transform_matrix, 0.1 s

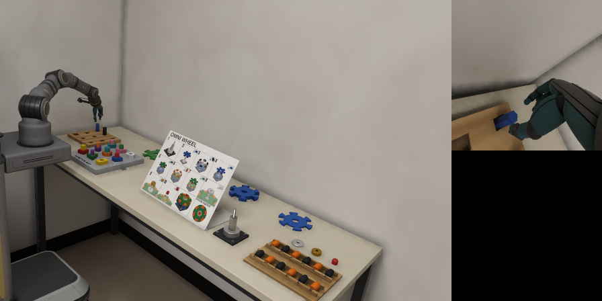R 598 358 895, -1 0 -100, 87 49 -1, 26, tips 13 12 105, 13 66 105, 5 36 62. Base. Camera -680 -1651 1597, 74 58 -33, 65 -75 13
matrix: -0.494 0.869 -0.005 0.598 0.869 0.494 -0.003 0.358 0.000 -0.006 -1.000 0.895; gripper: 0.026; thumb: 0.013 0.012 0.105; index: 0.013 0.066 0.105; middle: 0.005 0.036 0.062
base: 0.000 0.000 0.000

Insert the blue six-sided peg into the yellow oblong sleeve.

matrix: -0.494 0.869 -0.005 0.597 0.869 0.494 -0.003 0.358 0.000 -0.006 -1.000 0.887; gripper: 0.022; thumb: 0.013 0.017 0.105; index: 0.013 0.061 0.105; middle: 0.005 0.036 0.063
